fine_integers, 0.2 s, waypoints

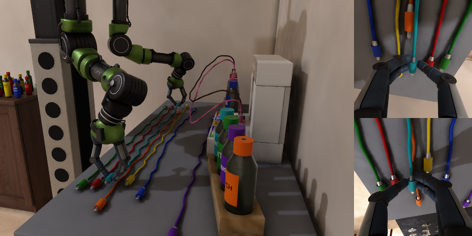R 223 -427 38, 9 -11 -99, 99 -9 10, 11, tips 0 -17 144, 12 9 146, -12 12 146. L 297 386 39, 11 9 -99, -99 10 -10, 11, tips 0 15 144, 12 -11 146, -12 -14 146. Base. Camera 483 -1061 396, -13 95 -29, 99 13 0
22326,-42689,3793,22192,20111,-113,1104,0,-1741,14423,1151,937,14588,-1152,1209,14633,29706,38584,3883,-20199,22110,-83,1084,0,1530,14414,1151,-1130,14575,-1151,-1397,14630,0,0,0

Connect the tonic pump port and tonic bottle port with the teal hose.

22346,-42209,4937,22073,19978,62,0,0,-1073,14210,1152,435,14375,-1152,706,14421,29636,38075,4937,-20112,22010,-280,0,0,688,14123,1151,-443,14286,-1151,-629,14363,-18,-2,0
